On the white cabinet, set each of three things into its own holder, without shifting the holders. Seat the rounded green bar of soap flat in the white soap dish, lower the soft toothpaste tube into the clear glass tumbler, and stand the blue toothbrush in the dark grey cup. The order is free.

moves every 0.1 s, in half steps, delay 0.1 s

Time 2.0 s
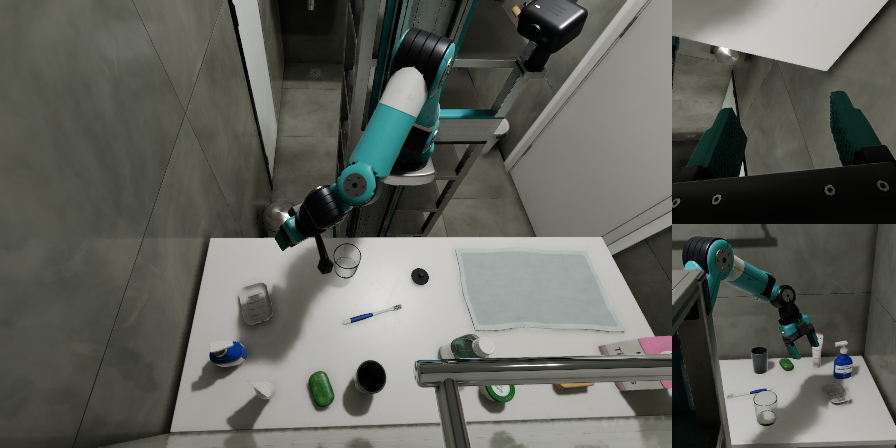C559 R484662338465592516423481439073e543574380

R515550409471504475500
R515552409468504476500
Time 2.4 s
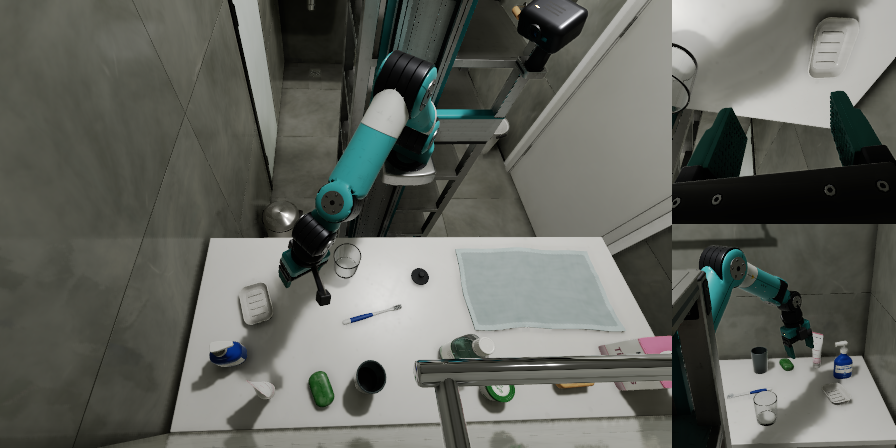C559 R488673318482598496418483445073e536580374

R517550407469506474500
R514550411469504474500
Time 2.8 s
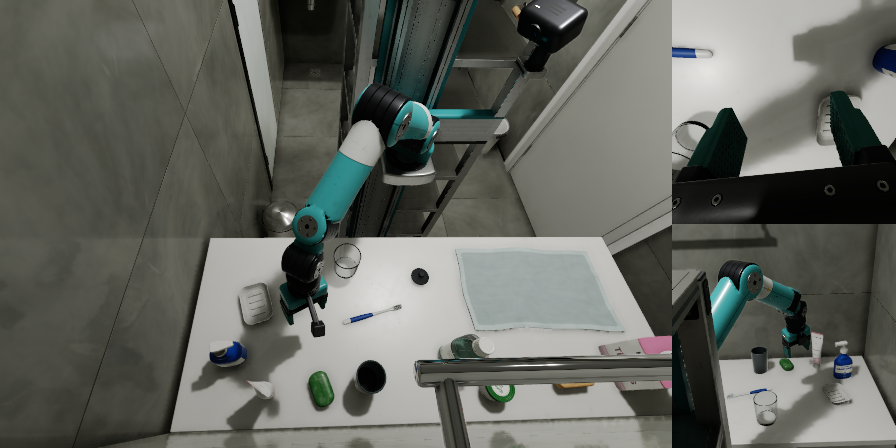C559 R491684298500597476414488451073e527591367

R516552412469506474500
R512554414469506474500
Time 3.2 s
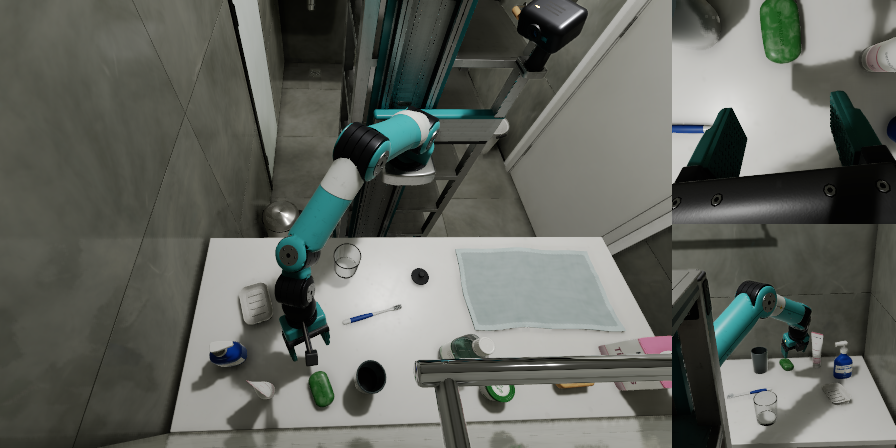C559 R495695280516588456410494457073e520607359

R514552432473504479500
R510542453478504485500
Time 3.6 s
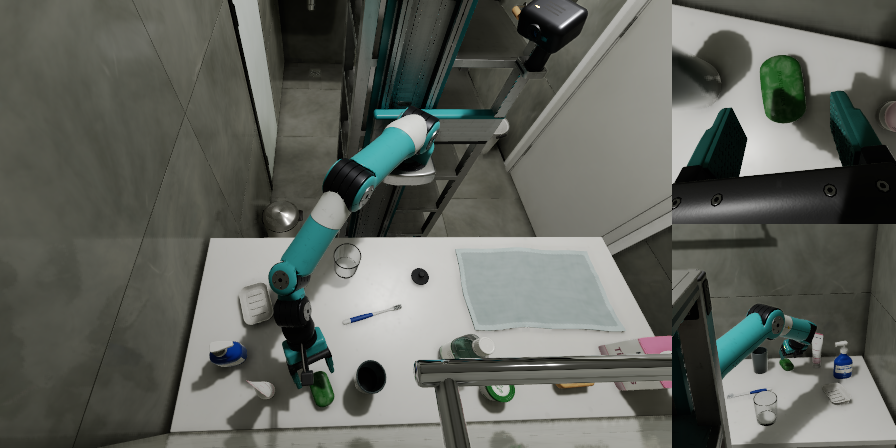C559 R498706267525577442408500460073e515627353

R498502499
hold
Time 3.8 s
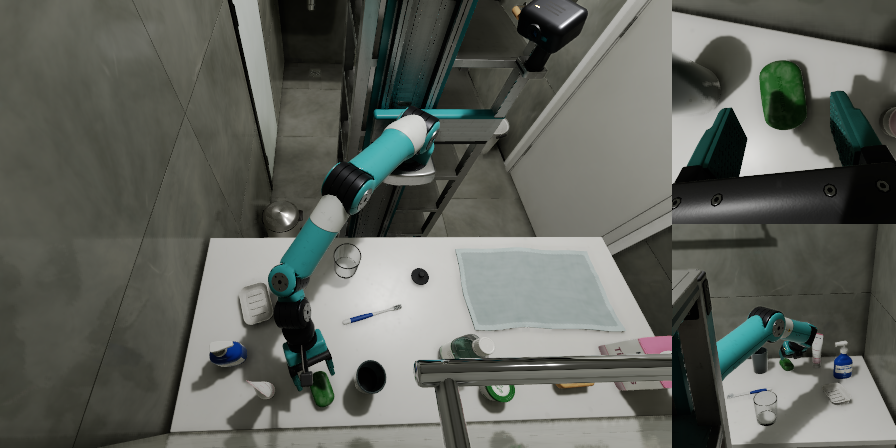C559 R498706266526576440408500460073e514629353

hold
hold
R504512493497500498497
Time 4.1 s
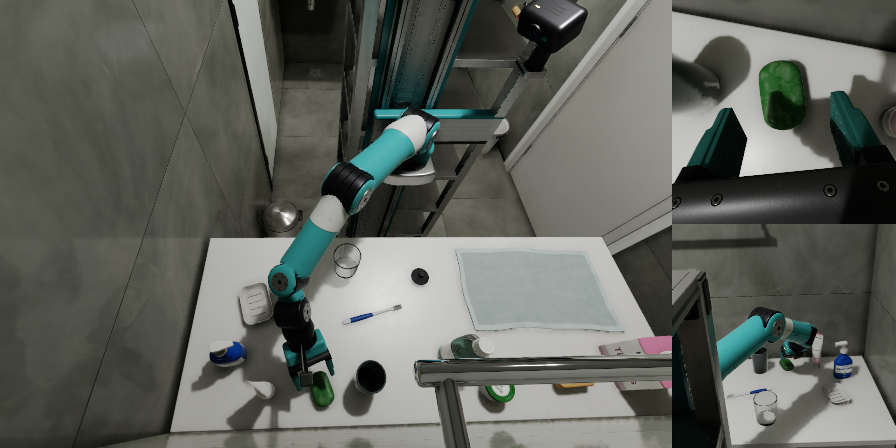C559 R498706266526576440408500460073e514629353

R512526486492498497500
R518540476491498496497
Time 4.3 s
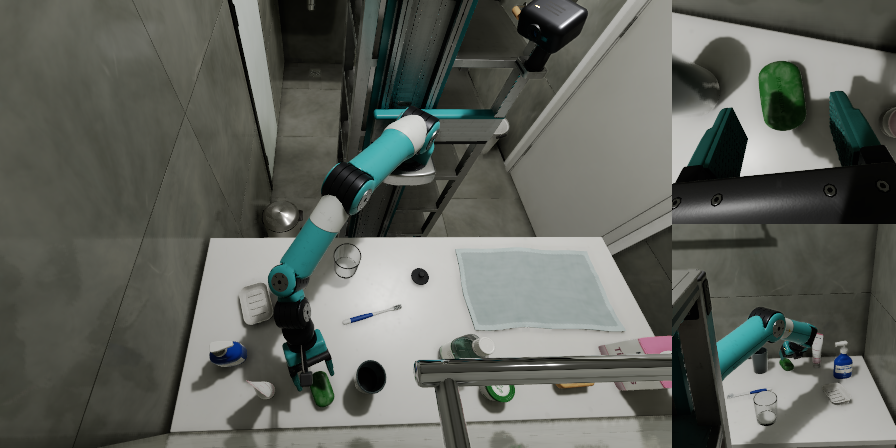C559 R499707266526575439408500460070e514630353

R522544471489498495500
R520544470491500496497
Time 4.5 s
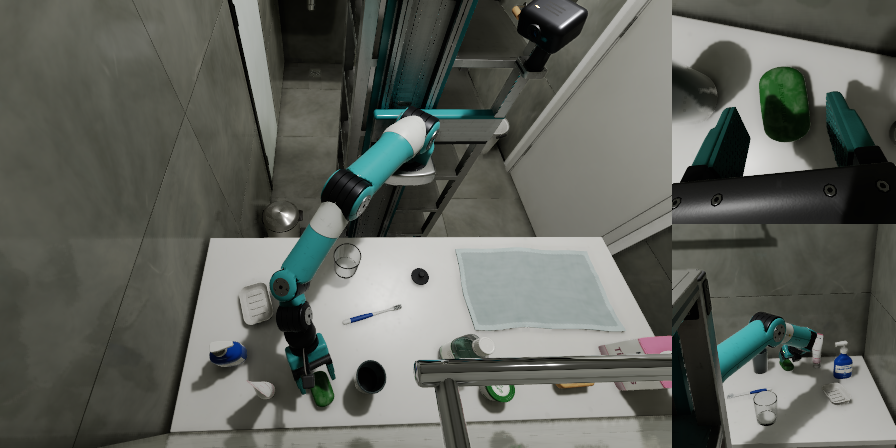C559 R500711263528572437409500460067e514635352

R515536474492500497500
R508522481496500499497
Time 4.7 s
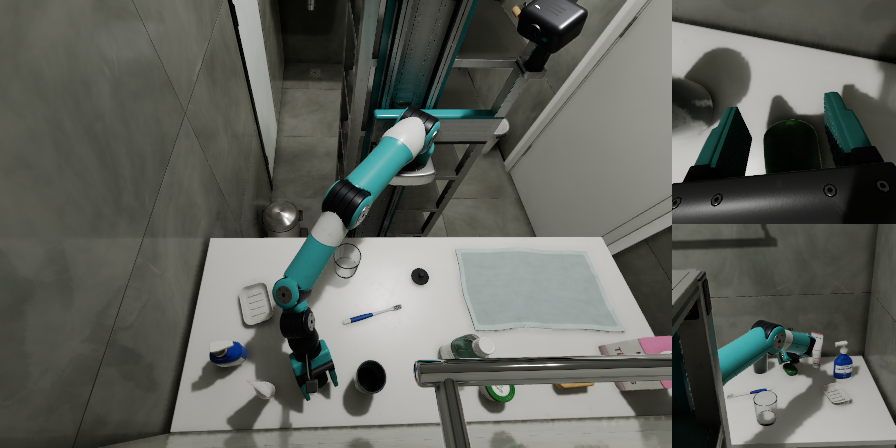C559 R503716260529570435409500459064e515642350

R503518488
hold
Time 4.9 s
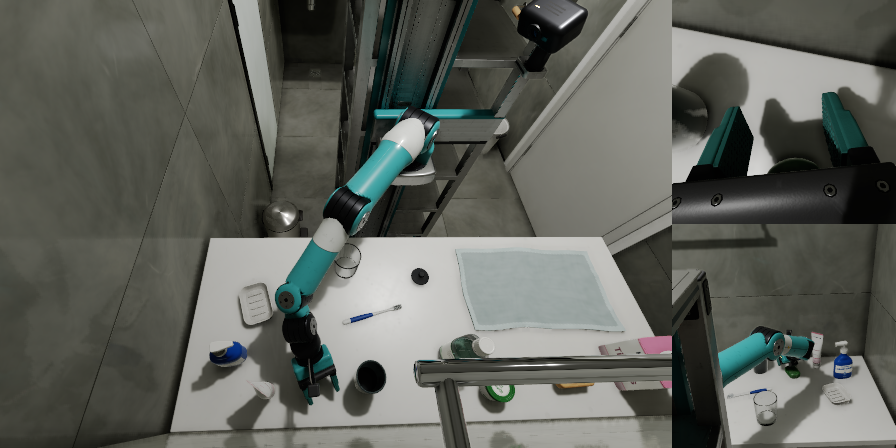C559 R504719258530568433409500459061e515647350

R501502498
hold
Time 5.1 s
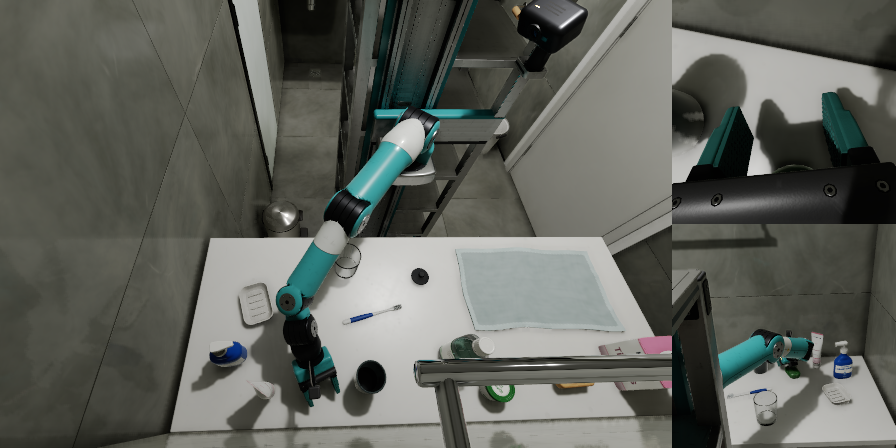C559 R504720257530568433409500459061e515649350

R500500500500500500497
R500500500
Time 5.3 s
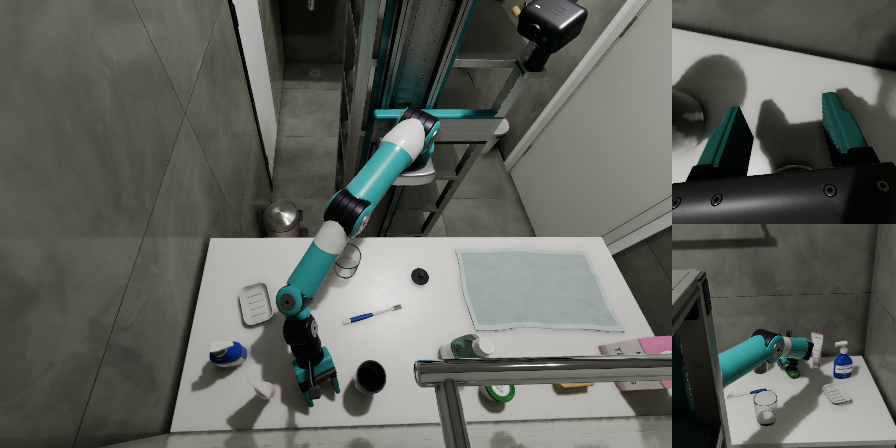C559 R504720257529568433409500459061e516649350

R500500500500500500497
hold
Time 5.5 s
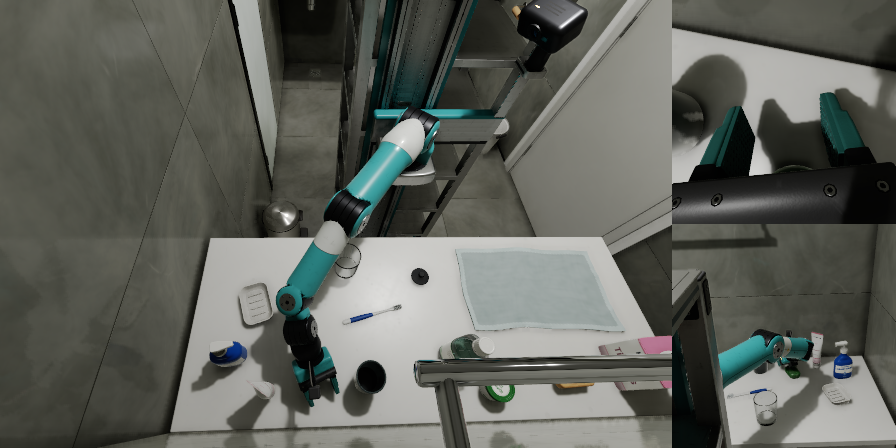C559 R504720257530568433409500459058e515649350

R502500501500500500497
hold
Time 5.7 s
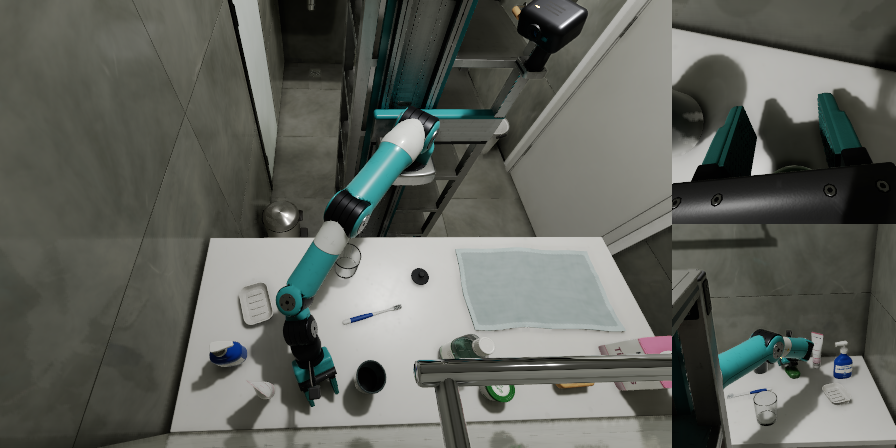C559 R504720257530568433409500459055e515649350

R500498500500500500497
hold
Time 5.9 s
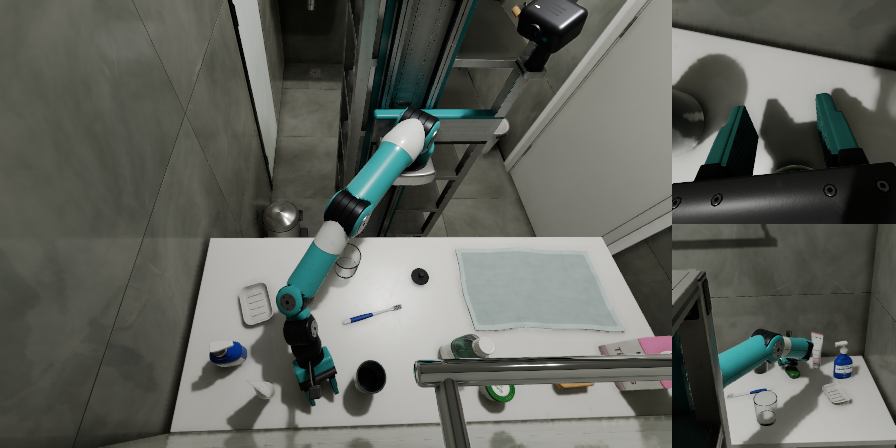C559 R504720257530568433409500459052e516649350

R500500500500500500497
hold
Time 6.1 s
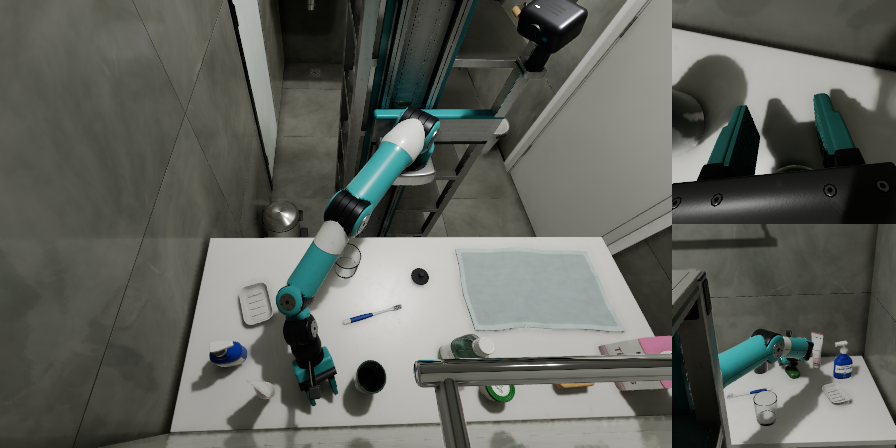C559 R504720257530568433409500459049e516649350

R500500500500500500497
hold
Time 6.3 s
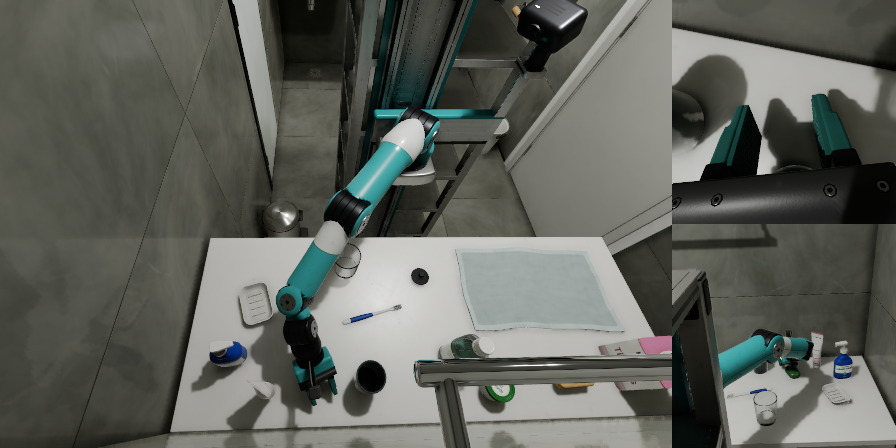C559 R504720257530568433409500459046e516649350

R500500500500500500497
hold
